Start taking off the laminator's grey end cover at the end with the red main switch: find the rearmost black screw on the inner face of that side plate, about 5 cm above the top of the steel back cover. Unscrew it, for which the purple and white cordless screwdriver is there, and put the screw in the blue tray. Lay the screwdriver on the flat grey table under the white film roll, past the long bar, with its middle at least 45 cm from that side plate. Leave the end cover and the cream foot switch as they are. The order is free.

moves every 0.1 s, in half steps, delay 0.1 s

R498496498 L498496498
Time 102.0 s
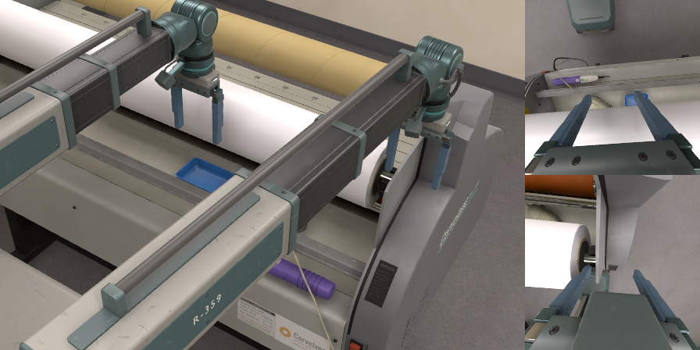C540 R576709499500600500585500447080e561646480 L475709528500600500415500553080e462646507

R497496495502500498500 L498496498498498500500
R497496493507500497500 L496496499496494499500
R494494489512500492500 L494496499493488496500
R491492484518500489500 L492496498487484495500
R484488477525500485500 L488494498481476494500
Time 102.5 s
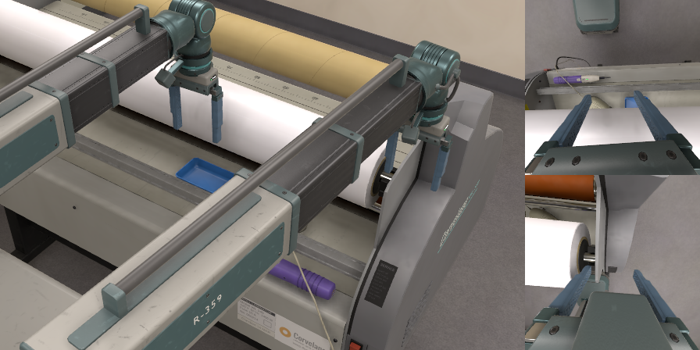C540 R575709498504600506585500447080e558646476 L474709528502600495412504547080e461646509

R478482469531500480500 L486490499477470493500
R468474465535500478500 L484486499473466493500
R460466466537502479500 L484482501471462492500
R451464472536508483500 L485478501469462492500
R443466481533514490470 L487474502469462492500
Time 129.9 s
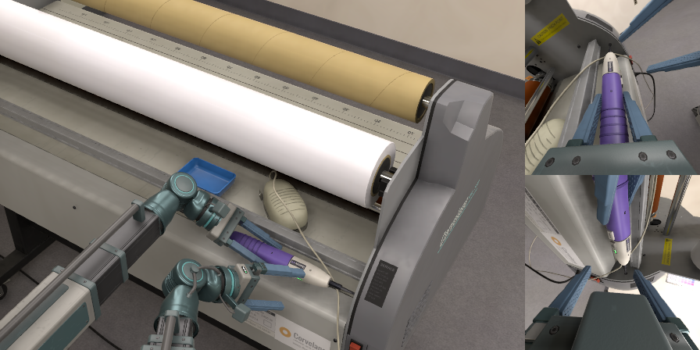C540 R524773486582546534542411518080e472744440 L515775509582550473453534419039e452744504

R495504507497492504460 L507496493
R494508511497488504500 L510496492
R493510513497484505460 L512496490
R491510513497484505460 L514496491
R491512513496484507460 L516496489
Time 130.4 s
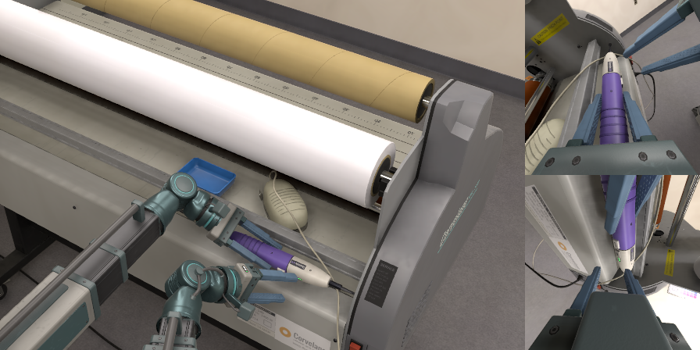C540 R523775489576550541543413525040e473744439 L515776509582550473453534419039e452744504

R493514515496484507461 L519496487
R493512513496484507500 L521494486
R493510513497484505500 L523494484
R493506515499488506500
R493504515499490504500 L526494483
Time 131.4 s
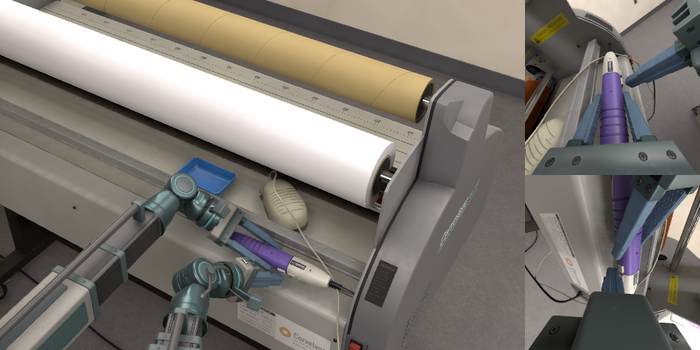C540 R518779499565556552543417535000e476744441 L515776509582550473453534419039e453744504

R505494505502500498500
R507494505
R507492505
R509492506502500498500
R511490508503500496500
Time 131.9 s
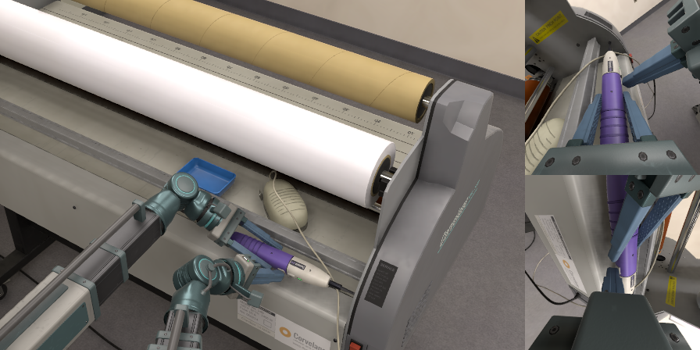C540 R519779501565555552543416535000e476744443 L516776510582551473452535419039e453744504

R511490508
hold
R511490506
hold
hold
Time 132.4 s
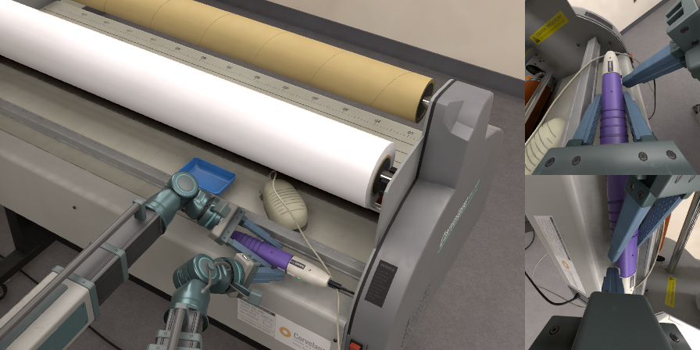C540 R519779501565555552542416535000e476744443 L516776510582551473452535420039e453744505

hold
hold
hold
hold
hold
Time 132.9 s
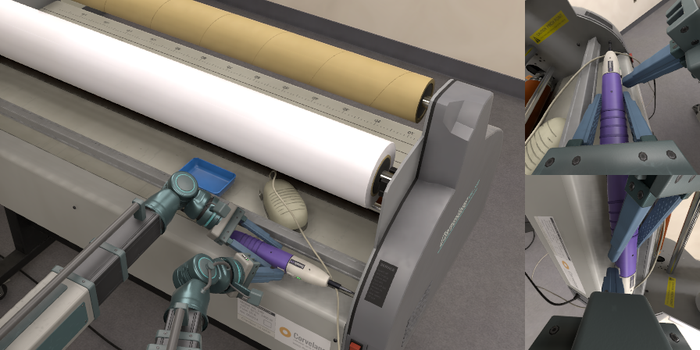C540 R519779501565555552542416535000e476744443 L515776510582551473452535420039e453744505

L528490473
hold
R512490502 L525490474
L523490474
R512490502 L523490476
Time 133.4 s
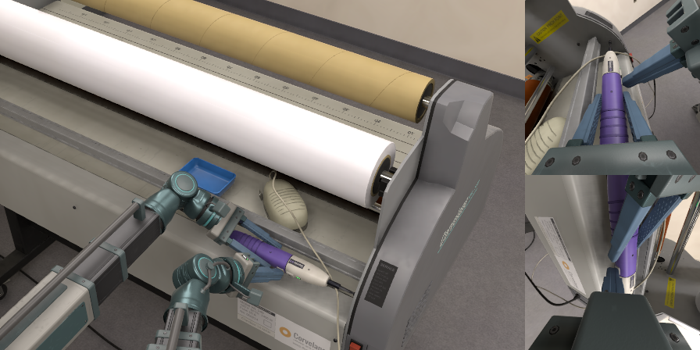C540 R518779501565555553542416535000e476744443 L515776510582551473452535419039e453744505

L523490476
L521490478
hold
R512490502 L519490477
L516490479
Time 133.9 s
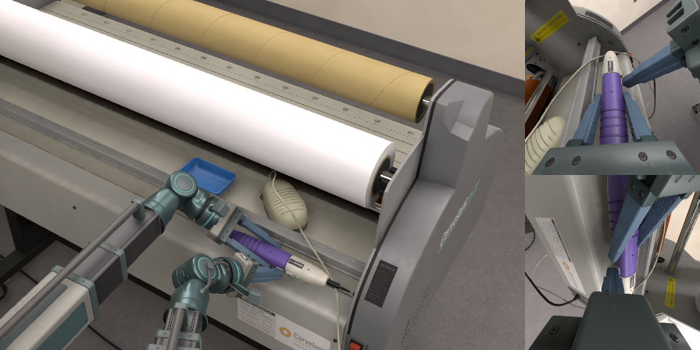C540 R518779501565555553542416535000e476744443 L515776511582551473452535419039e453744505

hold
R512492502
L516490481
hold
R512492502
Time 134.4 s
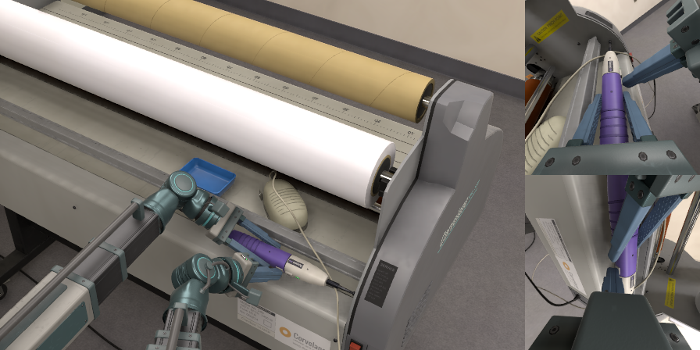C540 R518779502565555553542416535000e476744443 L515776511582551474452535419039e452744505

L516490481
R512492502
L514490480
R510492502
hold
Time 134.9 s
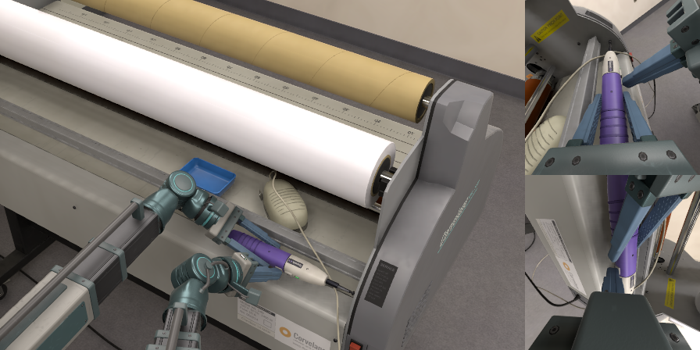C540 R518779502565555553542416535000e475744444 L514776511582551474452535419039e452744505

L514490480
R509492504 L514490482
hold
hold
L514490482
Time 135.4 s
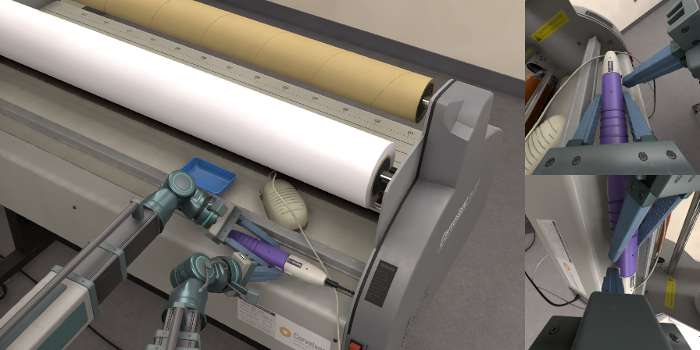C540 R517779502565555553543416535000e475744444 L514776511582551474452535419039e452744505

R510492502
R510492502 L514490482
R510492502
L512490482
R508492502
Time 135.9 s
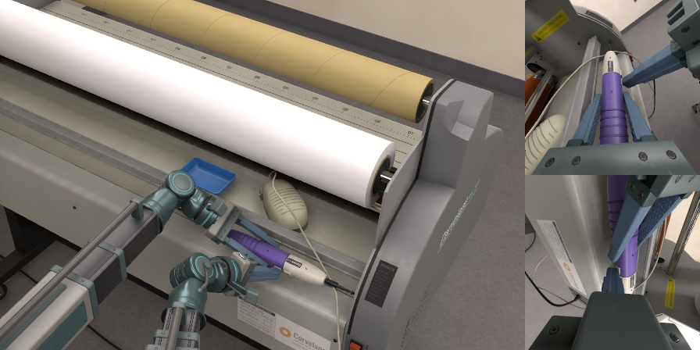C540 R517779502565555553542416535000e475744444 L514776511582551474452535419039e452744506

hold
L511490484
R507492504502500498500
hold
L511490484
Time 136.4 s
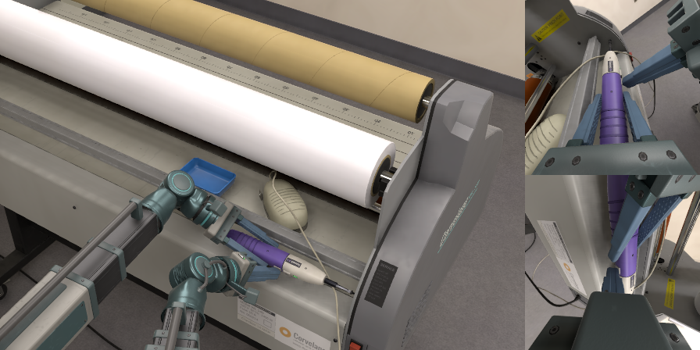C540 R517779502565555553542416535000e475744444 L514776511582551474452535419039e451744506

hold
L511490484
R508492502
L511490484
R505494503 L509490485
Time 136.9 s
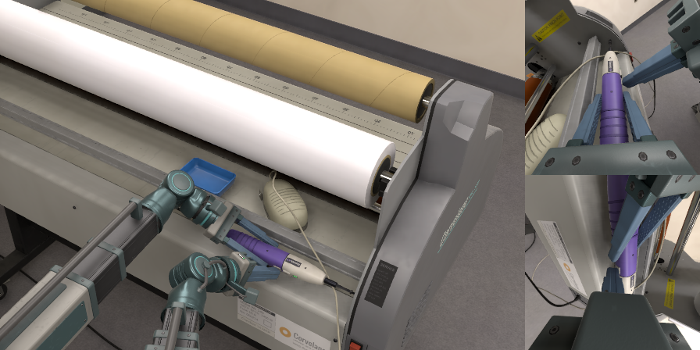C540 R517779502565555553542416535000e475744444 L513776511582551474453535419039e451744506

hold
hold
hold
hold
hold
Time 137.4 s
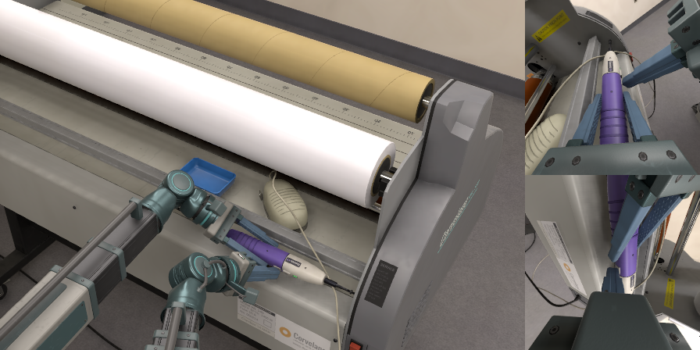C540 R517778502565555553542416535000e474744444 L513776511582551474452535419039e451744506

hold
hold
hold
hold
hold
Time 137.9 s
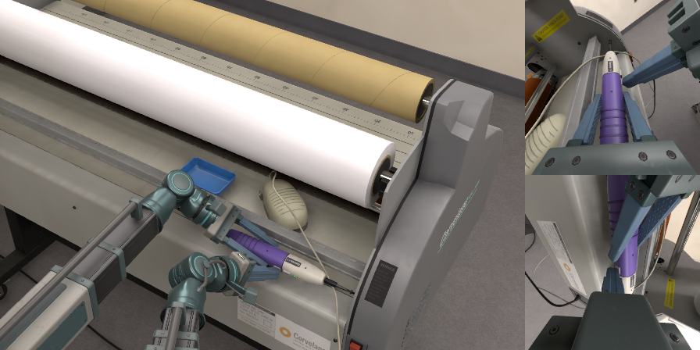C540 R517778502565555553542416535000e474744444 L513776511582551474452535419039e451744506

R505494503
hold
hold
R504494501
R502496498
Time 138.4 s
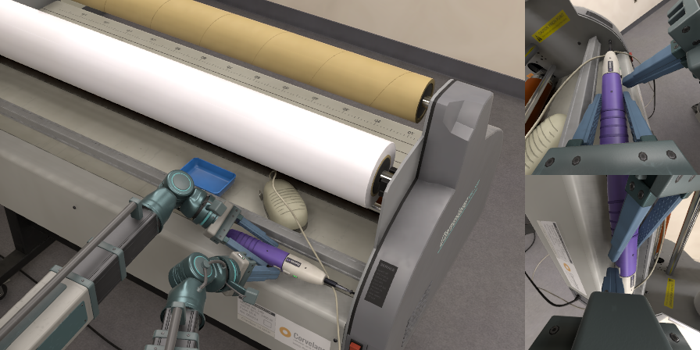C540 R517778502565555553542416535000e474744444 L513776511582551474452535419039e451744506

R501498494500500500500
R500500488
R504502478500500502500 L509490487
R512502472498500502500 L504490491
R525496464496502497500 L495490497
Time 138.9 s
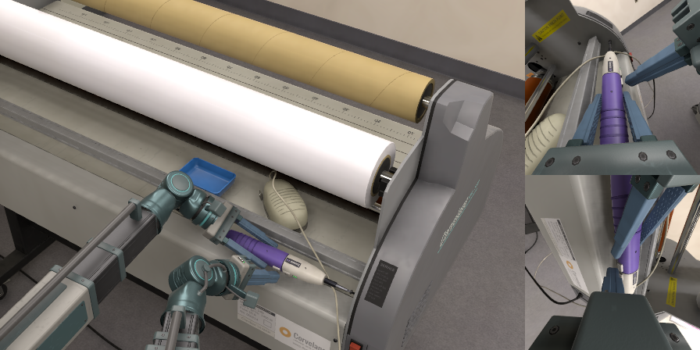C540 R517779498564556552543417536000e475744441 L513776511582551474453534419039e450744505

R539488459498506491500 L483488503501502494500
R552476451495510483500 L465486513505502493500
R564464445493514472500 L447486522508500491500
R571454451494516468500 L438484524510500490500
R571450459496514471526 L431482527513502488500
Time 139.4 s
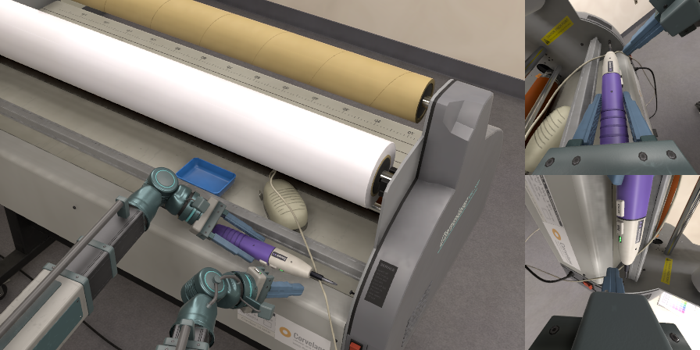C540 R531774487576547544533413537000e479744435 L505774514584548475454540421039e444744507

R567456472500506478500 L429482531513502488500
R558464487505500485500 L426480532515502487500
R541476498508498491500 L424476536515502485500
R524484503507498495500 L423476540515502485500
R510490502 L427476539515502485500
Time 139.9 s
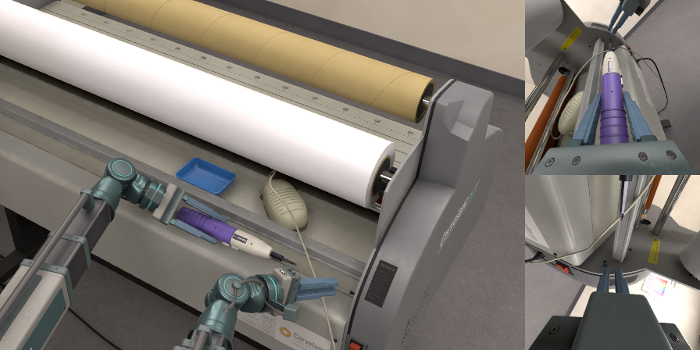C540 R546766483584534542521408533016e487744432 L485769524589540479458556428039e425744512

L436476534515502485500
L452480525513502488500
L471486515
L487492506503500496500
hold
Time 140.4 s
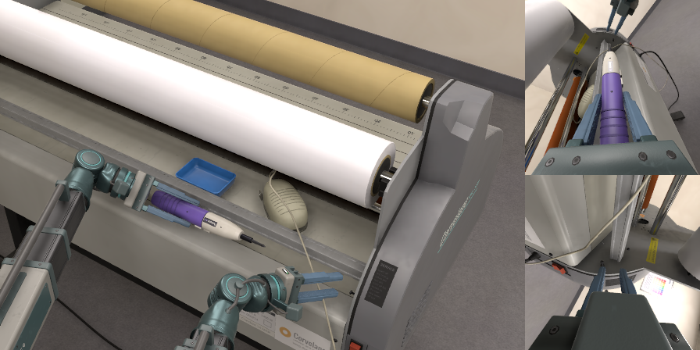C540 R546765483584533543520408533026e488744432 L471766532592534482463567435039e411744518

L498494498
hold
hold
hold
R500502498 L500500498
R500514498e500518498 L500512498e500518502
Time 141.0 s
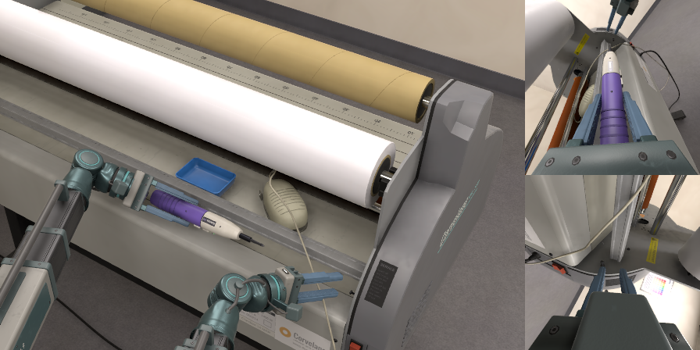C540 R546765483584533543520408533026e488744432 L471766532592534482463567436039e410744518

R500526498e500528498 L500524498e500528502
R500528498e500530498 L498526498e500530502
R498518498e500520498 L498516498e500520502
hold
hold
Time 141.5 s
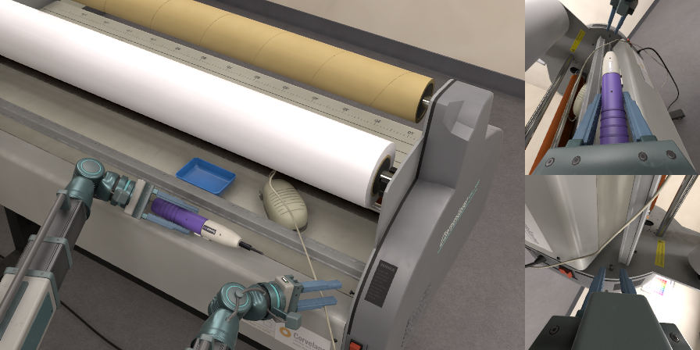C540 R546771483584533543520407532026e487750432 L471772532592534482463567436039e410750518

L501492496
R500498498
hold
R502498498500498500500 L496492501501500496500
R504500499502496502500 L492484511505498493500
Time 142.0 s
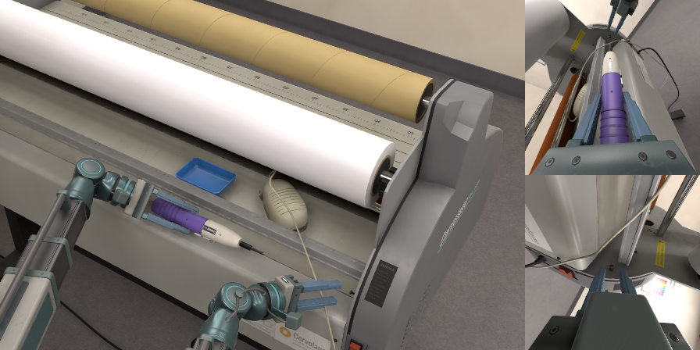C540 R547771484584533543520408533026e488750432 L471771532593533482463568436039e410750518

R510502500501494504500 L485474524511494486500
R518504502501492504500 L477460536518490479500
R522506504501490504500 L468446547523486474500
R521506506499490504500 L463436554526484471500
R519506508499492504500 L466436560526486471500
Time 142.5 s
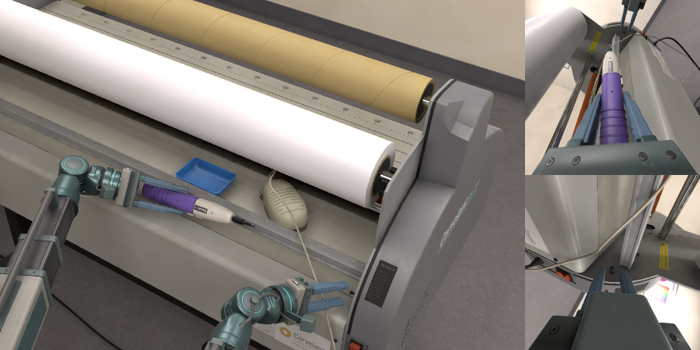C540 R551773485579536549521408534026e492750431 L465762541598519495481581445039e404750520

R517504507499496504500 L472442568525488474500
R515504507499498504500 L480454580520490480500
R513504505498498502500 L489466587515494487500
R509502504498498502500 L496476595514498491500
R505500503500498502500 L499482598512498492500
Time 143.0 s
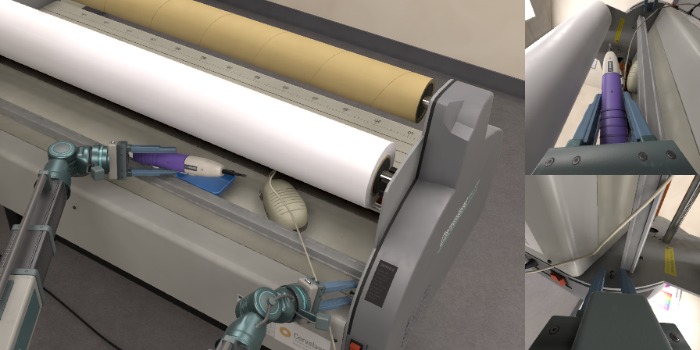C540 R555775487576539551522409536026e498750432 L459751566600501505501593463039e397750538

R504498501500498502474 L499488596509500496500
L500498592506506501500
R501496496500500500500 L497514587500514508500
L495530578495520515500
L490540569490524520500
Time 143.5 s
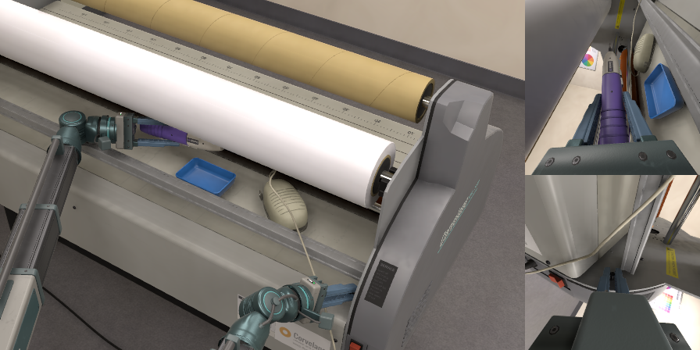C540 R556775488576540552523410536008e499750432 L459753589600504498495594466039e397750562

L486544562485524524500
L480540551481516523500
R498496498 L474530540478506520500
L468522528474494517500
R496496499 L462518519473484515500
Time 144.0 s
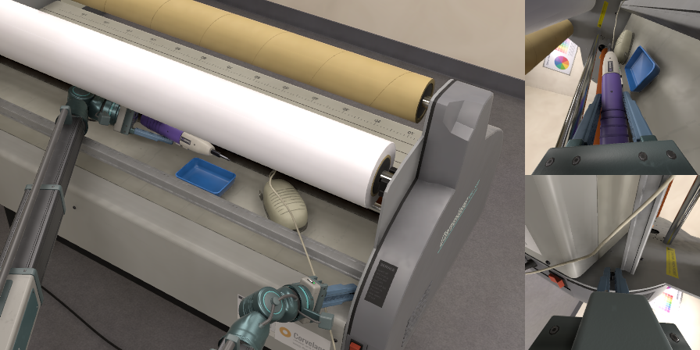C540 R556775488576540552523410536008e499750432 L454765605595523481471583453039e395750591

R492496500 L459516512471478515500
R489496504 L457516512469476514500
R483496503 L455518513469476512500
R479494502500500500500 L455520511471478513500
R485492493500506498500 L459522512471478515500
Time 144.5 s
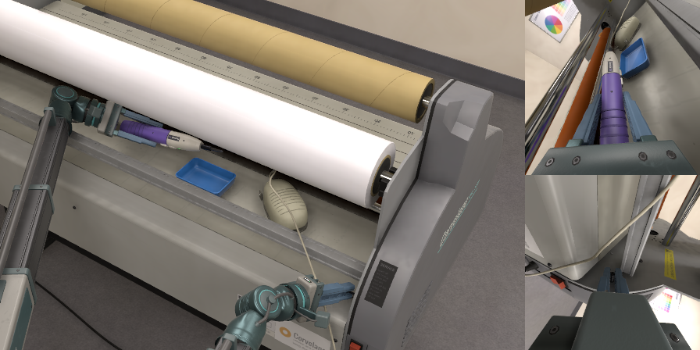C540 R553775489576539552522409536008e497750433 L441772609594535494473559424039e384750588

R485488483501508496500 L457522512471478515500
R483484474501512494500 L459522510471478515500
R478480467502516490500 L464522509469482514500
R474476464502520490500 L472520507471488513500
R471474462502524488500 L479516504473492511500
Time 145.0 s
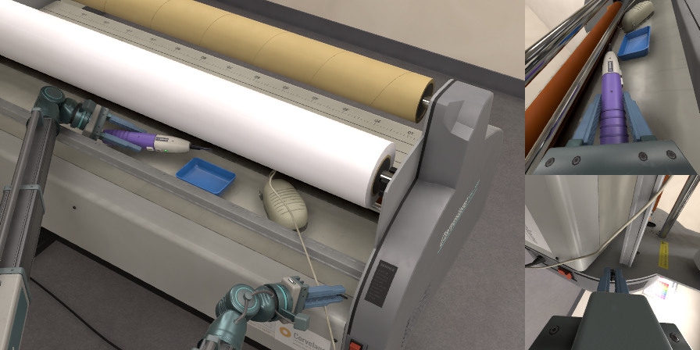C540 R548772483583534543521408533008e490750432 L431779613589546499481534408039e379750588

R476476469502522490500 L490510500476496508500
R482480478502516492500 L496504499483500505500
R491486486501508494500 L500498498491500502500
hold
hold
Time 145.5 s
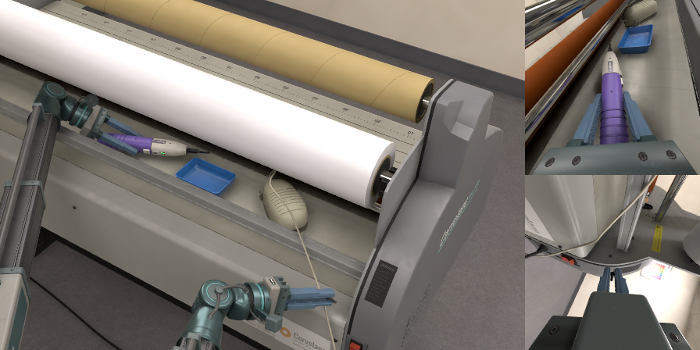C540 R543767477591527531518406529008e482750433 L429783613585552494482517403039e378750593

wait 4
R503498496 L501492496
hold
hold
R500498498500500500500
hold
L500494498
L500496498500500500500
L500498498500500502500
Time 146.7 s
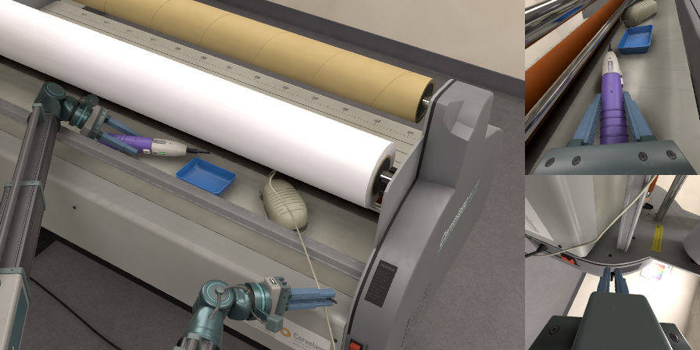C540 R543767477591527531518406529008e482750433 L429783613585552494482518403039e378750592

L500500498500500502500
L500492498500500498500
hold
hold
L501492496
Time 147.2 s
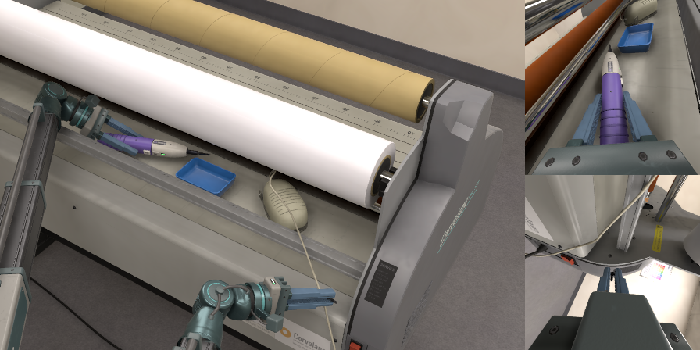C540 R543767477591527531518406529008e482750433 L429783613585552494482517403039e378750593

hold
hold
R493492513502494498500 L500496498500500500515
R484486531503486496500
R472478560505476493500 L500496498500500500500
R461468586508466489500 L500496498500500500500
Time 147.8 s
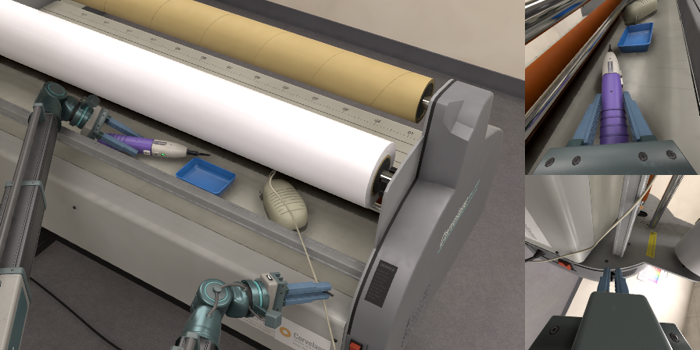C540 R540765485588524541512405529008e481750434 L429784613585553494482517403045e379750593

R451462602511460488500 L500496498
R444460607513454486500
R443460601513452488500 L501494496
R443460593513450488500 L503494496502502498500
R440462588513450488500 L507488495509504496500
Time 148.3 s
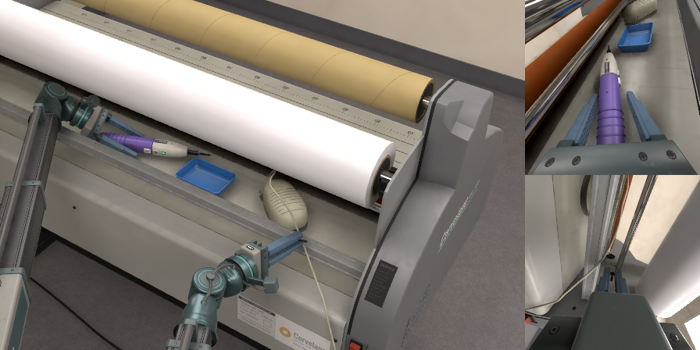C540 R527757510569510572493402520008e480750440 L429784613585553494482517403054e379750592

R436466585510448490500 L514484493514508493500
R428474584509448494500 L518478489520512490500
R420482584507448497500 L523472488525516487500
R410490584502448498500 L525470487527518485500
R408494584500446498500 L525468487528518483500
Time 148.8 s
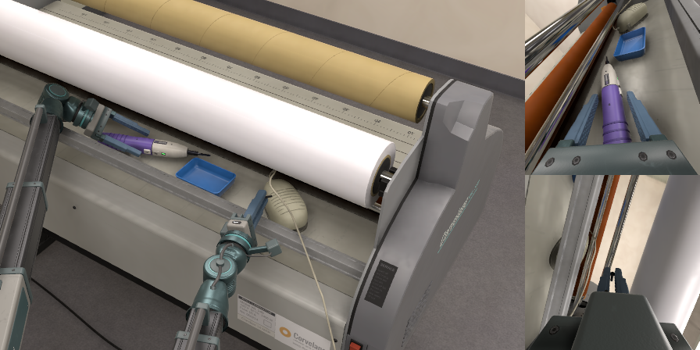C540 R507751535528500596480402506008e484750449 L434779611589546493474536410054e380750591

R414496585500446498500 L525468487528518483500
R423498589500446498500 L525468485528518483500
R442498597501448496500 L525470485528518483500
R461500602499448494500 L521468486528516483500
R476504603500450490500 L511458484523512478500
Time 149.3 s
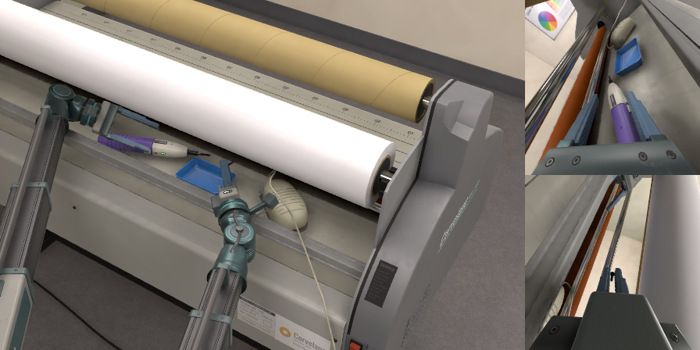C540 R486751563475501597476403495008e496750479 L441771608594533488468565431054e384750591

R481510594499456484500 L498446479517508475500
R481520574499464473500 L479432473510502469500
R478532551501472465500 L464424466503496466500
R476540530500480457500 L454430456500494469500
R474548517501486451500 L447446449498492477500
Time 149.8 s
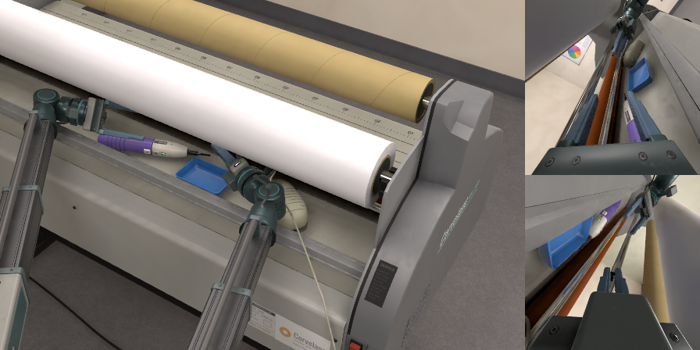C540 R480757582448511585458410486008e506750503 L436757601599510489485576437054e378750585

R471550513502488449500 L443466440500490488500
R473550513502488449500 L438486431501488496500
R477546512503488454500 L439500427500488502500
R480540510502488458500 L441510427501488506500
R484530507502492468500 L446516432500490510500
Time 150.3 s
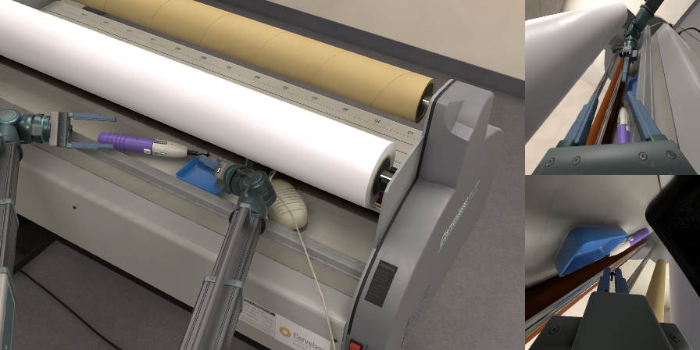C540 R473771586448533579425439477008e501750511 L419753584600504499497577436054e363750563

R491516504500496480500 L452518442500490510500
R498506502500498492500 L466514457500494508500
L477508471501496506500
R500496498500500500500 L491502486
L497498493
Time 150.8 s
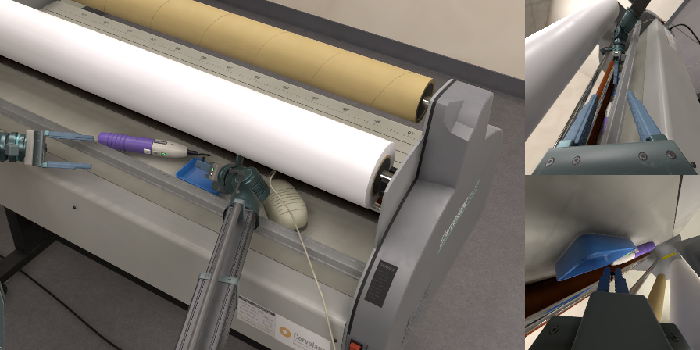C540 R472775587451539578418449474008e498750514 L409757572599511507496577436054e354750545

hold
hold
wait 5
R500500498498498498500
R498508500497498495500
R496514501493498493500
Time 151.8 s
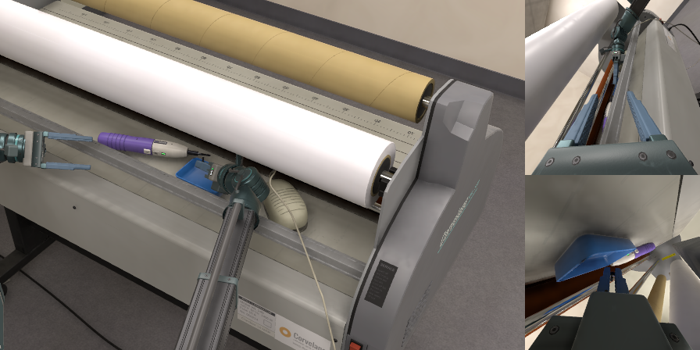C540 R471776587451540577418450474008e497750514 L409757572599511506496577436054e354750545

R496520501492498490500
R498520500491498492500
R500518500491500492511
R500512498493500495500
R500506498
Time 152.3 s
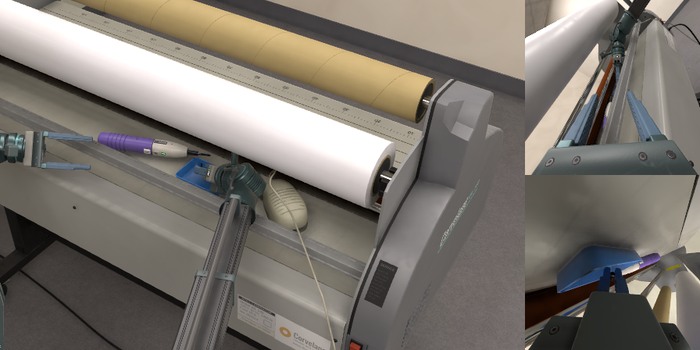C540 R470782588453550573414454476008e495750518 L409757572599511506496577436054e354750545

R503500496498500500500
hold
hold
R500496498
hold
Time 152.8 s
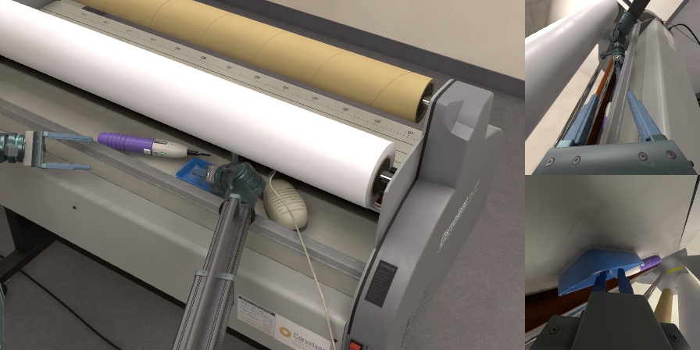C540 R471782588453551572414454477019e495750518 L409757572599511506496577436054e354750545

hold
hold
hold
R500488498504500503500
R500478498507500505500
